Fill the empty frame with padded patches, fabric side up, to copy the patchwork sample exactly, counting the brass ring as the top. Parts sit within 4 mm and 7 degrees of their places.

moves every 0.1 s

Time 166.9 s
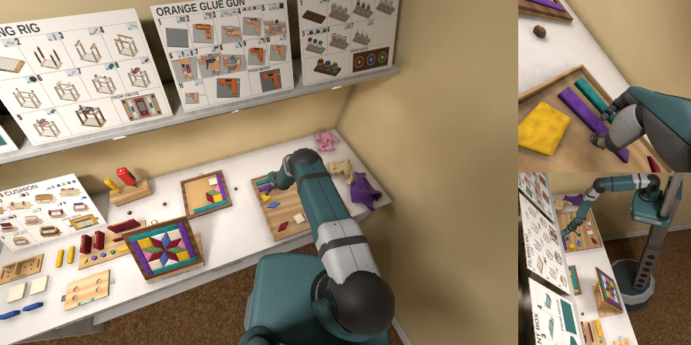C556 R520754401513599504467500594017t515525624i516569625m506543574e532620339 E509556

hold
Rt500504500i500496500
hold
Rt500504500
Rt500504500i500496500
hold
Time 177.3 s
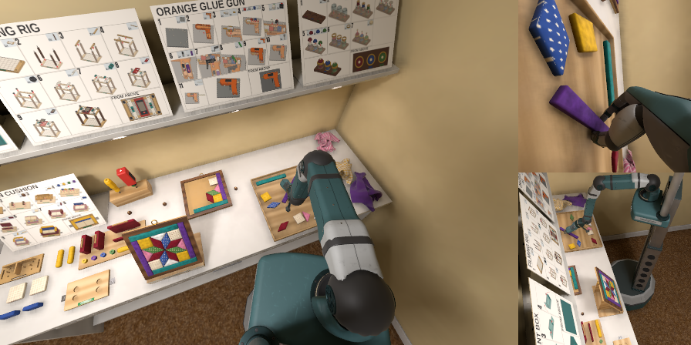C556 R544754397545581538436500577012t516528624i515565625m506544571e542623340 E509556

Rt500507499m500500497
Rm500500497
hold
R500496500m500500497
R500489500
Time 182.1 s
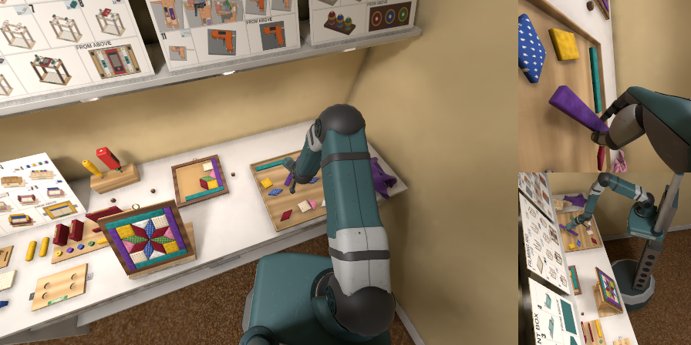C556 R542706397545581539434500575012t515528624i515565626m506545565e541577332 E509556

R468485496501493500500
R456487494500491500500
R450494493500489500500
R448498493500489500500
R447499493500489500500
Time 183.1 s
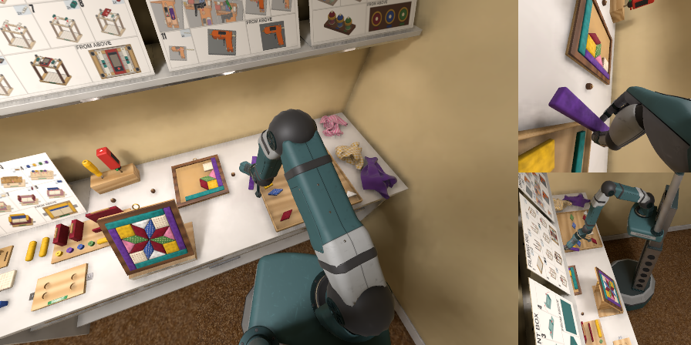C556 R491701392529580553412500547012t514528624i516565626m506545565e515574325 E509556

R447500492500490500500
R447500492501490501500
R446500492500491501500
R446500492500491500500
R447500492500491500500
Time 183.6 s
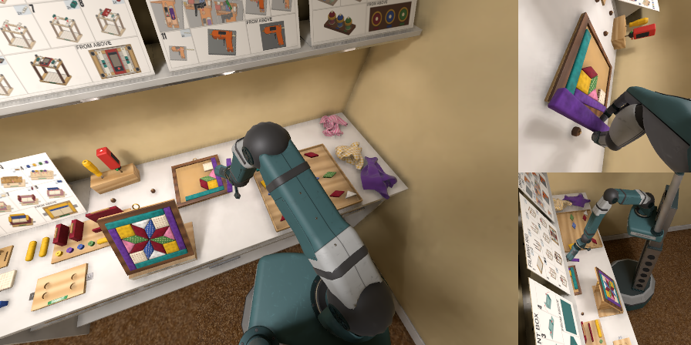C556 R460701388518579558404501529012t514528624i516565626m506545565e502578320 E509556

R447500492500491500500
R446500492500492500500
R446500492500492501500
R447500492501492501500
R448500492501492501500
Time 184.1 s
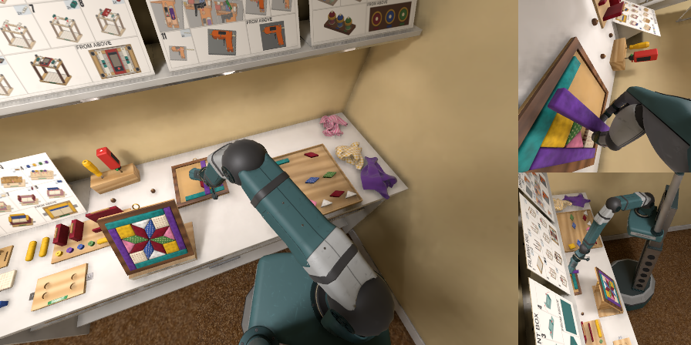C556 R431701385509579561401500514012t514528624i516565626m506545565e491585315 E509556

R448500492500493500500
R450501492500494500500t501506499i500493498
R454503492500494501500
R461507493500495501500
R468510495500496501500
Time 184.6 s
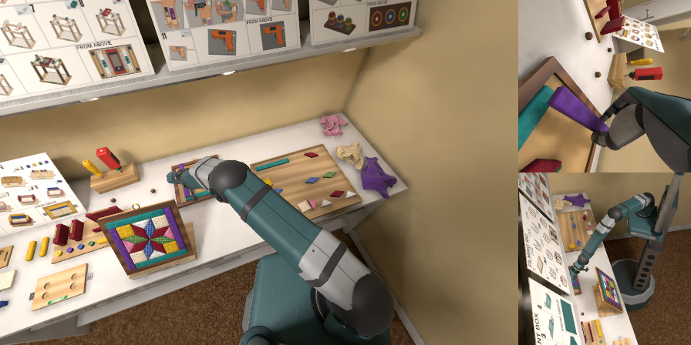C556 R406704382503579561400501504012t515528624i515565626m506545565e482597311 E509556

R476514496501497501500
R485516497501498500500
R493515497500499500500
R498512498
R499507499
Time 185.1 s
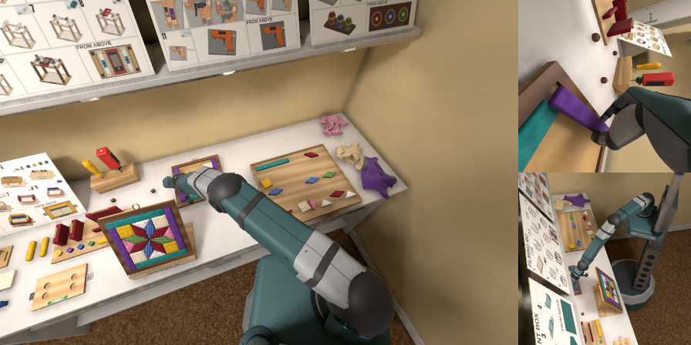C556 R401711382501579561400501501012t515528624i515565626m506545565e480608310 E509556

hold
hold
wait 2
R500502500498501500500
R500504500497502500500
R500504500497502500500
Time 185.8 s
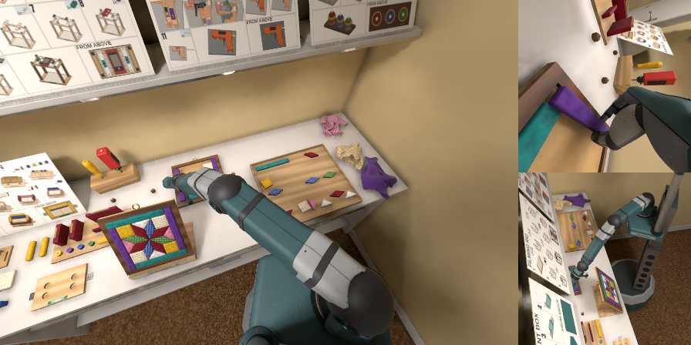C556 R401712381502580560400500503012t515528624i515565626m506545565e480610310 E509556

R500504500498502500500
hold
hold
R500499499500500500500
hold
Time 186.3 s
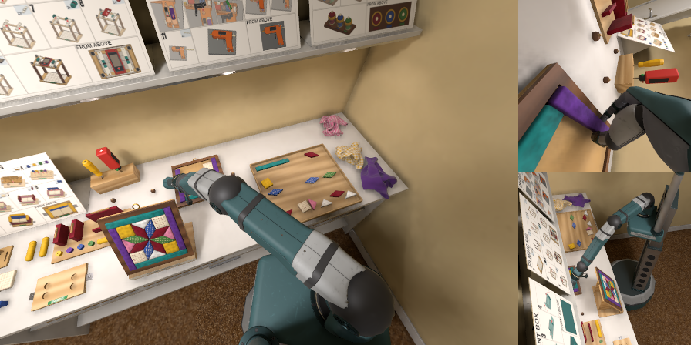C556 R401713381503582558400500504012t515528624i515565626m506545565e480611310 E509556

Rt500505499i501495499
Rt500502500i500498500
Rt500499500i500501500
Rt500497500i500503500
Rt500495500i500504500
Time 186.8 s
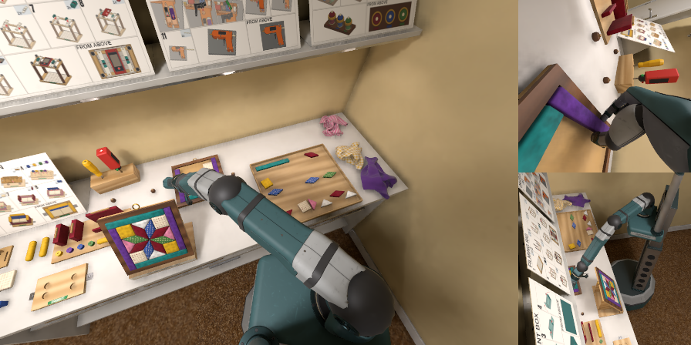C556 R400713381503582558400500504015t515526625i515567626m506545565e480611310 E509556

hold
Rt500498500m500499503
Rm500500505
hold
Ri500500499m500501504
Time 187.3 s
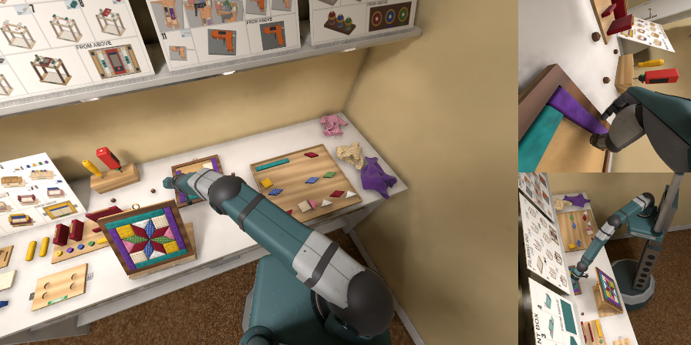C556 R400713381503582558400500504020t514523625i515571626m506544568e480611310 E509556

Rm500500502
Rm500500502
Rm500500502
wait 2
R500495500m500499501
R500491500
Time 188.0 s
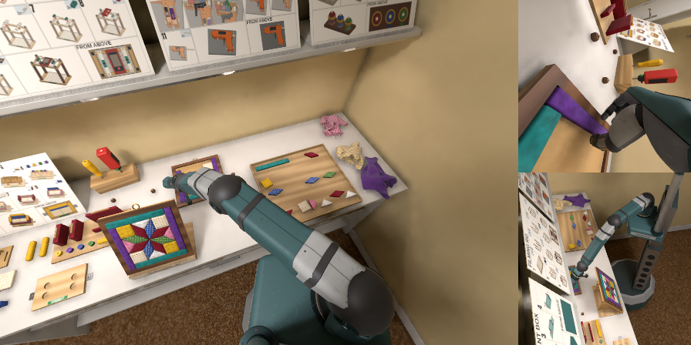C556 R400712381502581558400500504020t514523625i515571625m506544573e480610310 E509556

R501489500m500499501
R501491500m500500501
R500494500
hold
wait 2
Rt505502500i500504501m500500501
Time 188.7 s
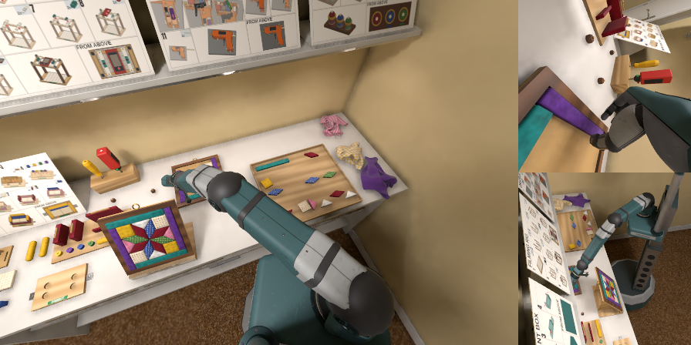C556 R401709381503582558400500504020t514523625i515571625m507544574e480607310 E509556

Rt528514498i500519500m499502517
Rt547535486i503544492m497527545
Rt546552469i510561476m495578544
Rt522562455i508545477m499598513
Rt495549462i508522485m501579480
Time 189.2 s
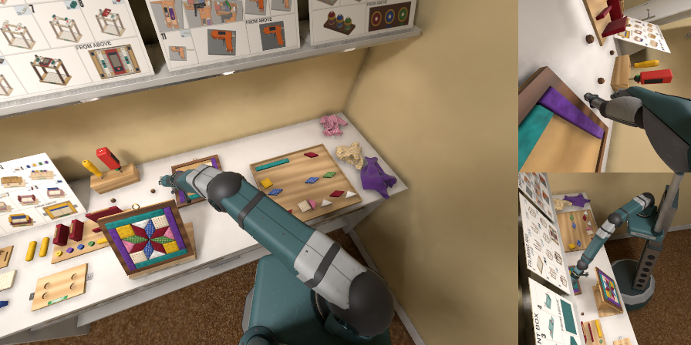C556 R400709381503582558400500504035t571575596i523633607m502617625e480607310 E509556

Rt487528479i504509492
Rt494509493i501501500m501510490
Rt497493506i494479517m500480514
Rt492478513i491446528m500431520
Rt481465512i492422520m501402488
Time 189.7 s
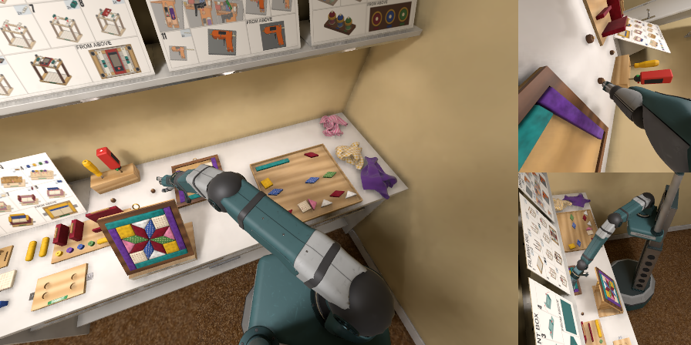C556 R401709381503582558400500504011t557593584i520616619m504622622e480607310 E509556

Rt470457500i498433506m502423457
Rt473464494i501462497m502465454
Rm501492476
Rt492491497i500497499
Rt497498497
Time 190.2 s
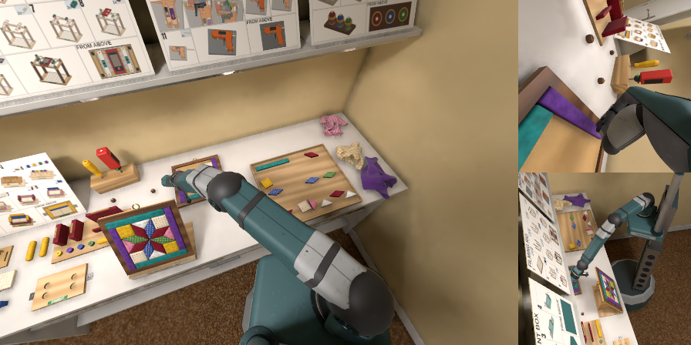C556 R401709381503582558400500504000t524546583i517550625m506544575e480607310 E509556

R500499501499501501500t497498498i500498500m500500499
R500499501498502502500
R501499500496504503500
R501498500495506504500
R501498500494508506500
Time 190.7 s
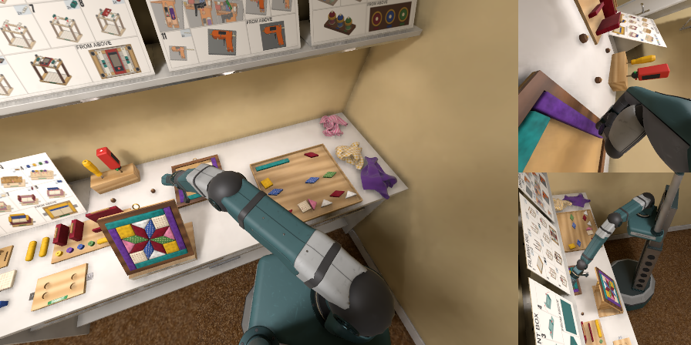C556 R401709381502584553401496510000t521544581i517547624m506544575e480606310 E509556

R501499500493509507500
R502498501492510508500
R502498501491511509500
R502499500492512511500
R502500500492512511500
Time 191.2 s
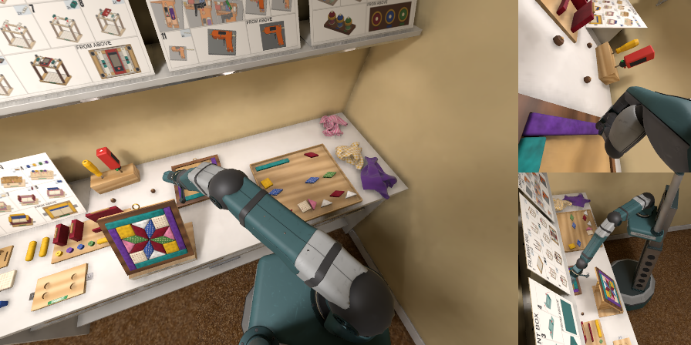C556 R401708381497592540406483531000t521544581i517547624m506544575e481605311 E509556

R502499501493511511500
R503500500493511512500
R504500499494510513500
R503500499495510513500
R503500499495509514500
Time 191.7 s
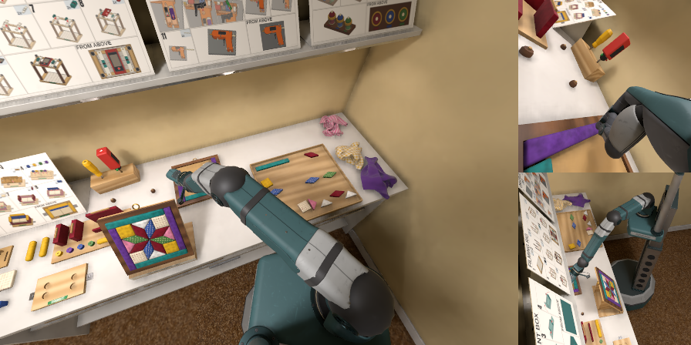C556 R402708380482594531421468552000t521544581i517547624m506544575e482604312 E509556

R503502499496509515500
R503502499497508515500
R503502499497507514500
R503502499498505512500
R503502499499504511500
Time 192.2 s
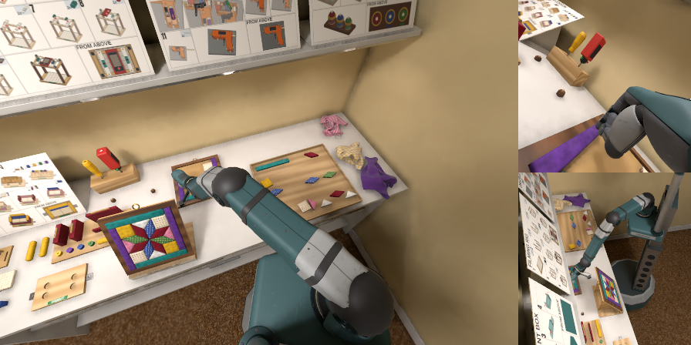C556 R403709380462588529439453564000t521544581i517547624m506544574e482606313 E509556

R503505499500503509500
R502507500500502507500
R501508500500501504500
R501510500
R500508500
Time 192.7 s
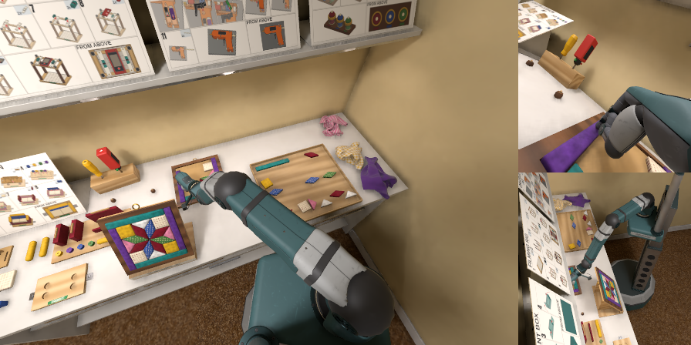C556 R403713379454584530447447566000t521544581i517547624m506544574e482612313 E509556

hold
hold
hold
R500501499i500502501
R499501499500500501500
hold
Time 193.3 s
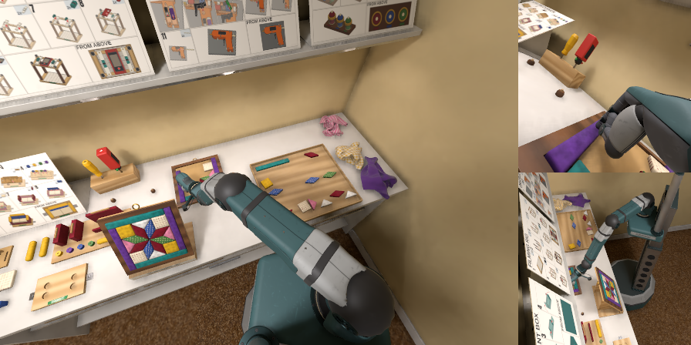C556 R403713379454583530447447566000t521544581i517548625m506544574e482613313 E509556

R499499499i499501500
R500494500
R501488500499500499500i500499500
R504484503497501497500
R508483506494502495500i500499500
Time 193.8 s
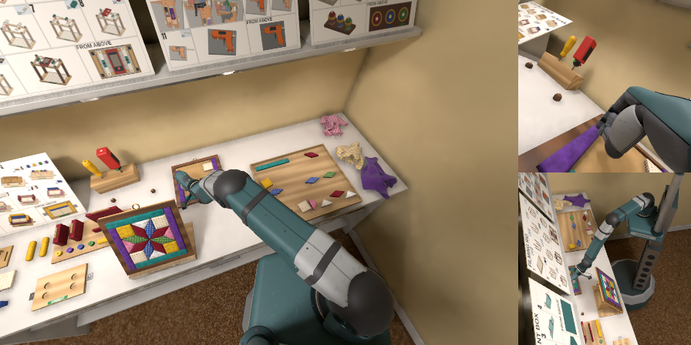C556 R404709379455585528447449568000t521544581i517548625m506544574e483608313 E509556

R509485506493502494500
R508487505493502495500
R506490504494502496500
R504493503496501497500
R502495502
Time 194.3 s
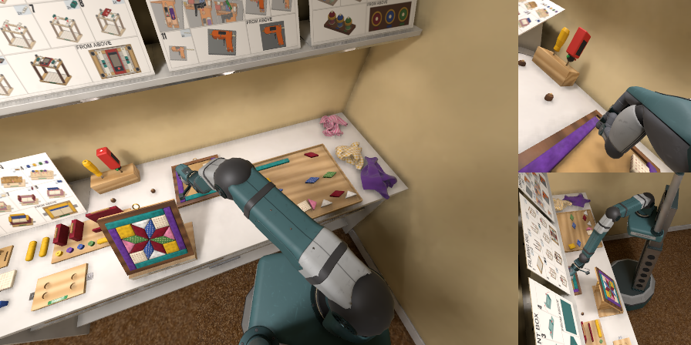C556 R407703381463591520445461574000t521544581i517548625m506544574e485598314 E509556

R501498501499500499500
hold
hold
hold
Rt500501507i499509502
Rt498492529i497527505
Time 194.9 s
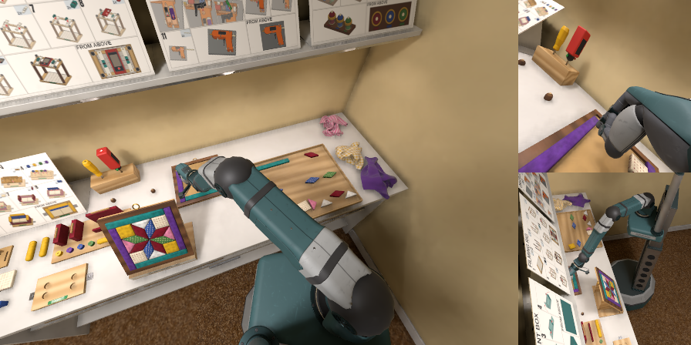C556 R408703382464591519445463575000t521544586i517552626m506544574e485597314 E509556

Rt496468542i497542503
Rt495449532i499548497
Rt497456513
Rt499473500i501517496
hold
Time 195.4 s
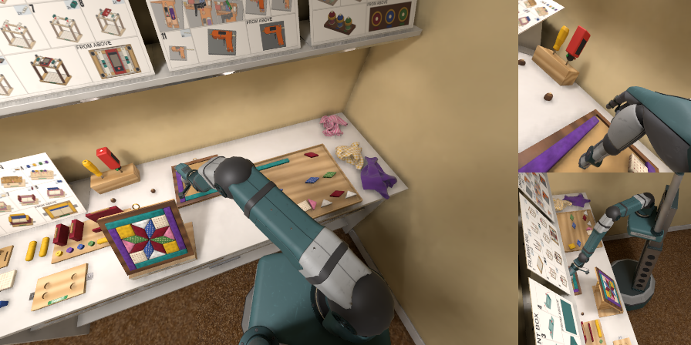C556 R408703382464591519445463575069t516490624i515605624m506544574e485597314 E509556

hold
R508499502500501500500t500509501i500495502
R516499505499502499500t500515501i500488502
R525499507498503498500t500514500i500489501
R532500509498504497500t500511500i500488500
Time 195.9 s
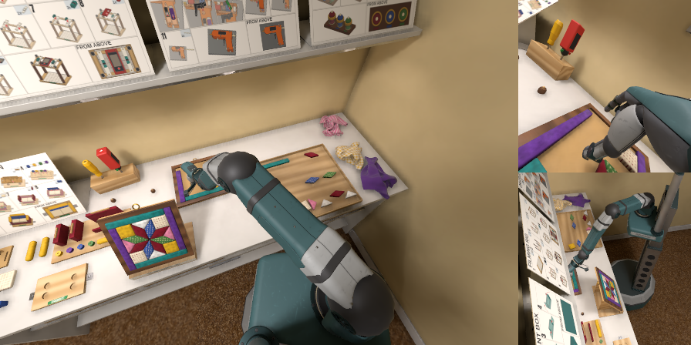C556 R416703384467592519447465577050t516504624i515593626m506544574e487595315 E509556

R539500512498505496500t499512500i500489500
R546500514497506496500t500514500i500488500
R551499515496507496500t500513500i500489500
R553499515496508495500t500510500i500489500
R554500516496508495500t500508500i500488500
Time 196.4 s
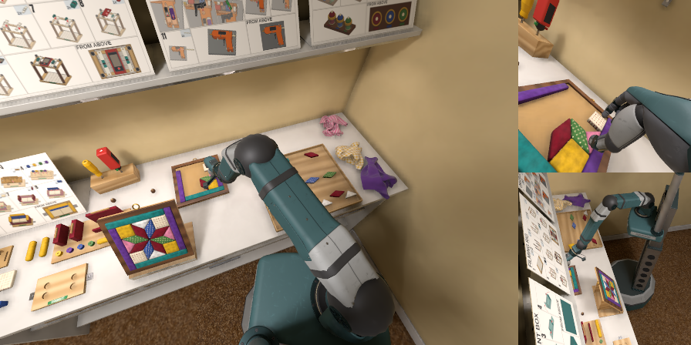C556 R442702391476596517455474585023t515522625i515575626m506544574e497586321 E509556

R554500516496508495500t500500499i500497499m500500499
R554500516496508495500t500505499i500493499m500500497
R554499517496508496500t500500499i500498500m501500500
R554500517495508496500t500504500i500494500m500500499
R554500517495508496500t500501501i500499501m500500502
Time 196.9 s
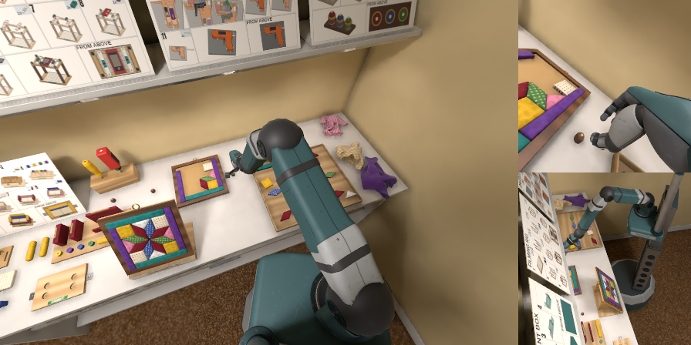C556 R471703399486598512467484593015t515526624i516567625m506544573e510581326 E509556

R555500517495508496500t500501500i500498499m500500501
R555499517495508496500t500499500i499500500
R555499516496508496500i500501500
R554500516496508497500
R550502515495508497500
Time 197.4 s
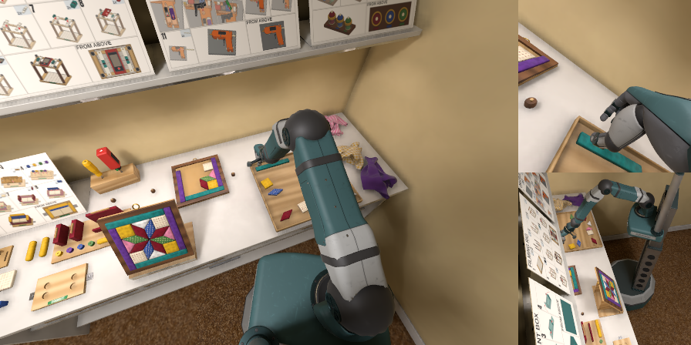C556 R500703407493600505482494598016t515525624i516568625m507544574e524578330 E509556

R545505514496506497500
R538509511497505498500t500501500
R531512509497504498500
R522514506498503499500
R512515504
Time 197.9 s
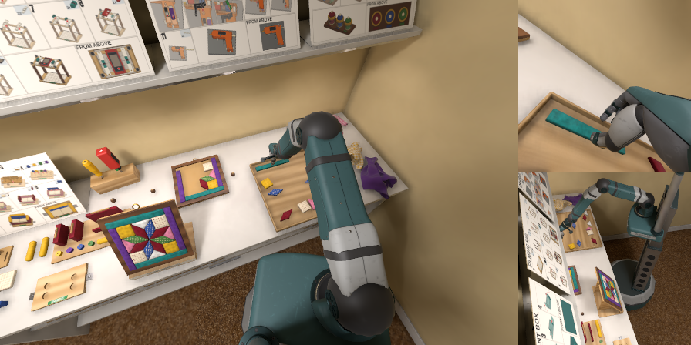C556 R516709412496600500489500599015t515526624i516568625m507544574e532583334 E509556

R506510502
R503503500500500500500
R501500499
hold
hold
R500506500
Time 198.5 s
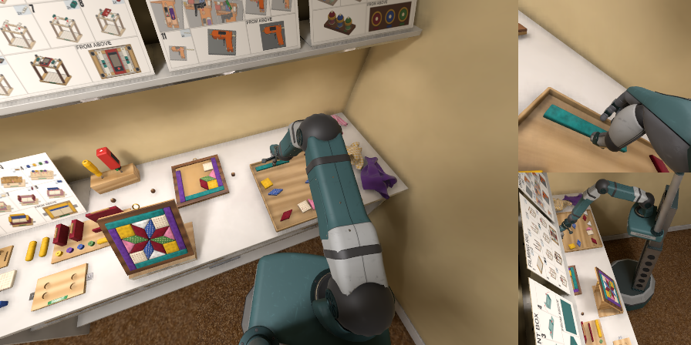C556 R517711412496600500490500599015t515526624i516568625m507544574e533585335 E509556

R500512500
R500514499
R500511498
R500507498
hold
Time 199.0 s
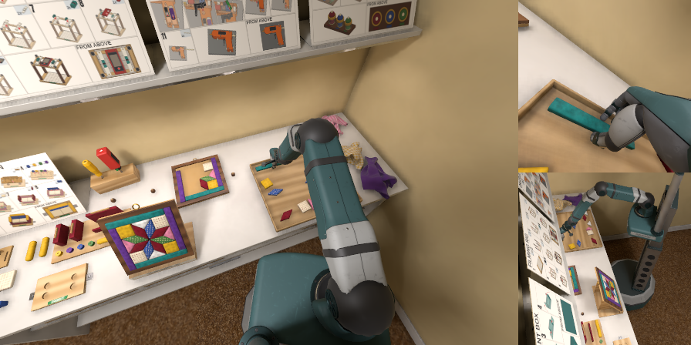C556 R517716411496600500490500599015t515526624i516568625m507544574e533590336 E509556

hold
Rt500504500i500495500
hold
Ri500495500
Rt500501500i500498499
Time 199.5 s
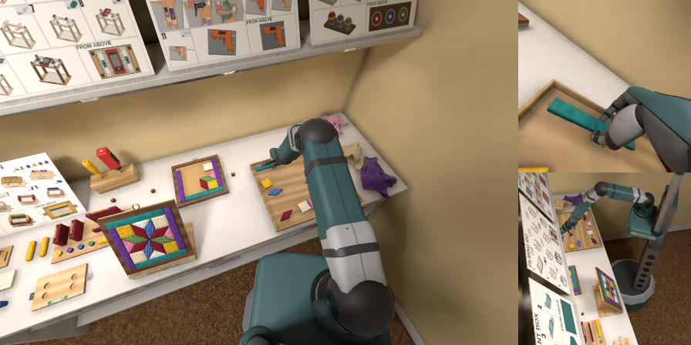C556 R517716411496600500490500599011t515528624i516565626m507544574e533590336 E509556

Rt500505499i500494498m500500498
Rm500500497
Rt500507499i500494499m500500497
R501500499500503502500i501494499m500500497
R502500498499506504500m500500497
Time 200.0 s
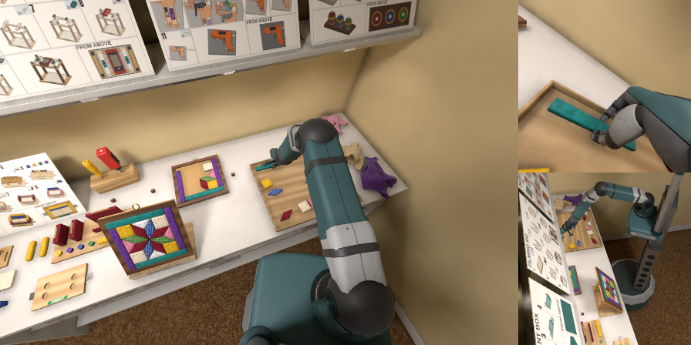C556 R517716411495600500491500600010t515529624i515564625m507544570e533590336 E509556

R502500496499508506500t501506498m500500497
R502500495500510507500
R503500494501512509500m500500497
R503501494501512509500
R503501494501512509500
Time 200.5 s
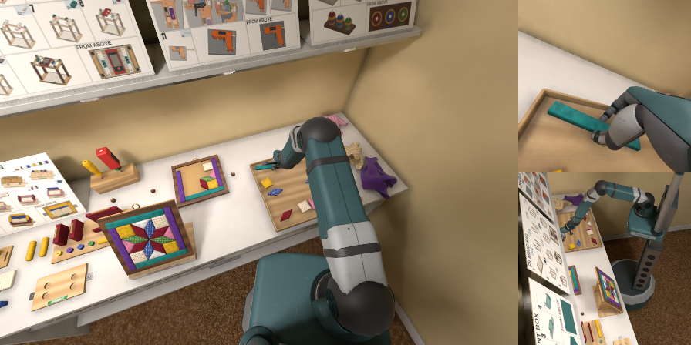C556 R518717408481598502511500599010t516529624i515564626m507544566e534588336 E509556

R503501494501511509500t500506499m500501498
R503501494501509507500
R502501495501508506500
R501501496501507506500
R501500496501505505500
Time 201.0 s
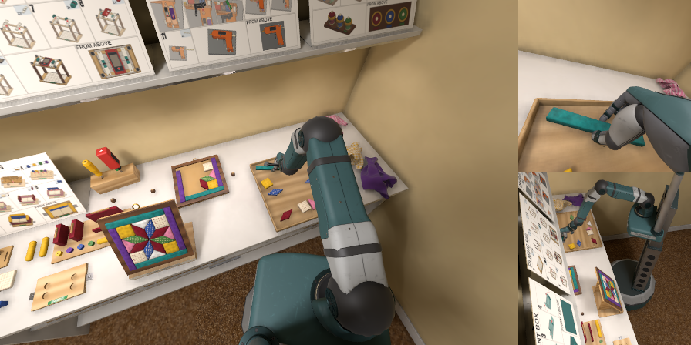C556 R518717406468594509529500596011t515529624i515564626m507545564e535588336 E509556

R501500497501503502500
hold
R500501500500500500500
hold
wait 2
R500500500500502502500
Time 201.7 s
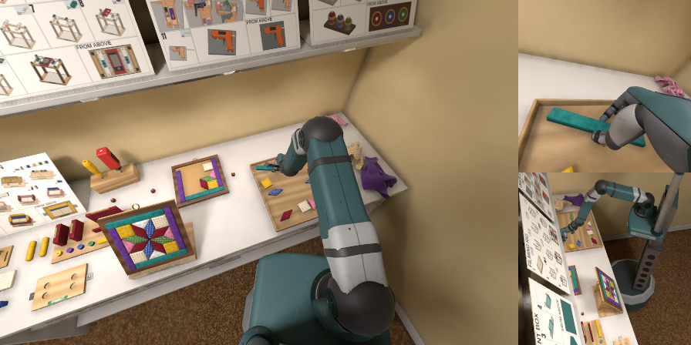C556 R518717405467594511530500595011t515529624i515564626m507545564e535588336 E509556

R500500500501504503500
R501501500502505504500
R501501499502505505500
R501501499501504504500
R501501499501503503500t501505499i500495499
